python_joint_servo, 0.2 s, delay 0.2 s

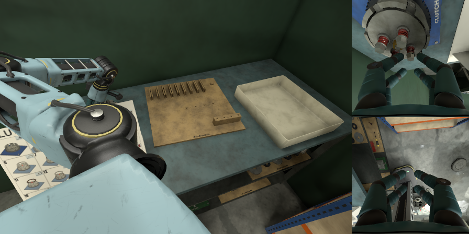R joints 95 64 -85 113 -84 98 -23, 434 -259 274, 0 0 -100, -30 -95 0, 15, tips 19 -16 131, 19 15 131, -19 16 131, -19 -16 131. L joints 80 127 -108 98 -114 78 -146, 58 695 121, -40 27 -87, -56 -83 0, 24, tips 19 20 131, 19 -20 131, -19 -16 131, -19 16 131. Torso joints 742. Base. Head 58 49. Camera 93 68 640, 34 56 -75, 85 -52 0
right.servo_j([1.665, 1.113, -1.479, 1.968, -1.467, 1.716, -0.405])
right.gripper.move(0.015)
right.move_thumb(0.019, -0.016, 0.131)
right.move_index(0.019, 0.015, 0.131)
right.move_middle(-0.019, 0.016, 0.131)
right.move_ring(-0.019, -0.016, 0.131)
left.servo_j([1.399, 2.224, -1.880, 1.712, -1.988, 1.369, -2.553])
left.gripper.move(0.024)
left.move_thumb(0.019, 0.020, 0.131)
left.move_index(0.019, -0.020, 0.131)
left.move_middle(-0.019, -0.016, 0.131)
left.move_ring(-0.019, 0.016, 0.131)
torso.move(0.742)
base.move(0.000, 0.000, 0.000)
head.move(1.020, 0.850)

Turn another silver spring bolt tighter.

right.move_thumb(0.019, -0.016, 0.130)
right.move_ring(-0.019, -0.015, 0.130)
left.servo_j([1.415, 2.196, -1.884, 1.666, -1.955, 1.411, -2.490])
left.gripper.move(0.021)
left.move_thumb(0.019, 0.019, 0.131)
left.move_index(0.019, -0.019, 0.131)
left.move_middle(-0.019, -0.018, 0.131)
left.move_ring(-0.019, 0.018, 0.131)
head.move(1.019, 0.850)
